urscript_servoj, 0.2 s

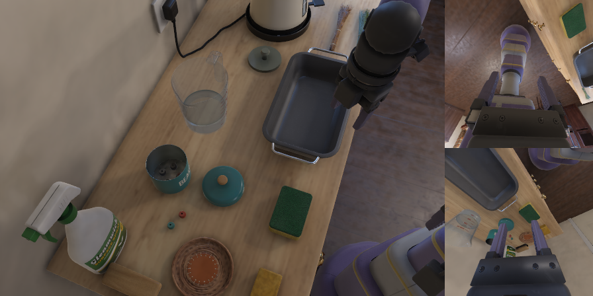R joints -29 65 27 142 69 -101 24, 204 -276 230, 7 -1 -100, -22 97 -3, 42. L joints 86 15 -84 123 88 -97 107, 226 -20 280, 0 0 -100, 0 -100 0, 68. Torso joints 531. Camera 512 -16 755, -15 -47 -87, -92 39 -5
servoj([-0.4993, 1.1362, 0.4792, 2.4823, 1.2099, -1.7603, 0.4250]) # right
rq_move(98) # right
servoj([1.4992, 0.2616, -1.4638, 2.1408, 1.5374, -1.6906, 1.8729]) # left
rq_move(0) # left
set_torso([0.531])

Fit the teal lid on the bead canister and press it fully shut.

servoj([-0.4764, 1.2365, 0.3479, 2.4337, 1.0778, -1.5620, 0.1280]) # right
servoj([1.5014, 0.2618, -1.4609, 2.1409, 1.5410, -1.6923, 1.8728]) # left
set_torso([0.530])
